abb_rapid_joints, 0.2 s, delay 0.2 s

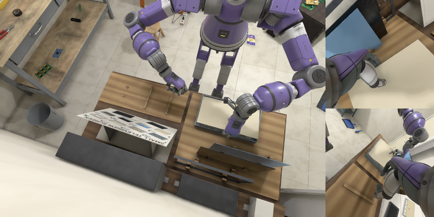R joints 50 63 -40 125 81 -59 -49, 403 -157 966, 31 1 -95, 2 100 1, 17, tips 17 25 107, 17 69 108, 6 43 74, -10 40 66. L joints 83 42 -74 101 57 -81 56, 487 143 926, -35 0 -94, -94 1 35, 41, tips 15 -20 124, 23 -78 125, 7 -74 125, -10 -40 66. Torso joints 483. Camera 836 -28 1853, -34 -18 -92, -31 95 -7
T_ROB_R: MoveAbsJ [49.7,62.9,-40.1,124.6,80.8,-58.5,-48.8], vmax, fine, tool0;
T_ROB_R: g_MoveTo 16.8;
T_ROB_R: Set_thumb [16.6,24.6,106.8];
T_ROB_R: Set_index [17.1,69.4,107.9];
T_ROB_R: Set_middle [5.8,43.4,74.0];
T_ROB_R: Set_ring [-9.7,39.9,65.6];
T_ROB_L: MoveAbsJ [83.1,42.5,-74.3,101.1,57.4,-81.4,56.1], vmax, fine, tool0;
T_ROB_L: g_MoveTo 41.1;
T_ROB_L: Set_thumb [14.5,-19.8,123.9];
T_ROB_L: Set_index [23.1,-77.9,124.8];
T_ROB_L: Set_middle [6.8,-73.9,125.1];
T_ROB_L: Set_ring [-10.0,-40.3,65.9];
Set_torso [482.5];

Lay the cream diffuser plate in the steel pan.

T_ROB_R: g_MoveTo 16.7;
T_ROB_R: Set_index [16.9,69.3,108.2];
T_ROB_R: Set_middle [5.7,43.4,74.1];
T_ROB_R: Set_ring [-9.7,39.9,65.7];
T_ROB_L: MoveAbsJ [82.3,42.0,-74.6,99.9,56.5,-80.2,55.7], vmax, fine, tool0;
T_ROB_L: g_MoveTo 40.6;
T_ROB_L: Set_thumb [14.7,-19.3,123.9];
T_ROB_L: Set_index [24.1,-74.9,124.8];
T_ROB_L: Set_middle [5.8,-74.9,125.1];
T_ROB_L: Set_ring [-10.0,-40.3,65.2];
